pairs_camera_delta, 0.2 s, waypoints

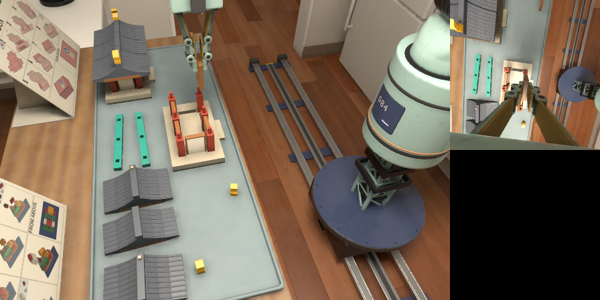R -70 -237 905, 0 63 78, 97 -17 14, 11. Camera 771, 0 -65 -76

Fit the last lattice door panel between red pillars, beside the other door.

position x=+1 y=+45 z=+37 rotation rx=-0.9 ry=+2.3 rz=+2.5 grip=-11
